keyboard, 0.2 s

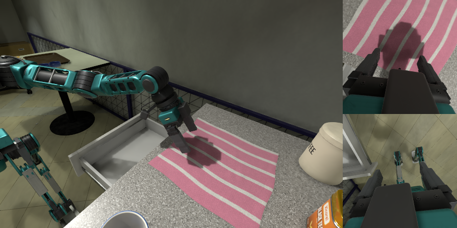R -449 429 291, 0 100 0, -59 0 -81, 94. L 74 355 385, 53 83 -17, -30 0 -95, 94. Camera 1305, 3 57 82, 100 -5 0

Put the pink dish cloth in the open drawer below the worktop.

-
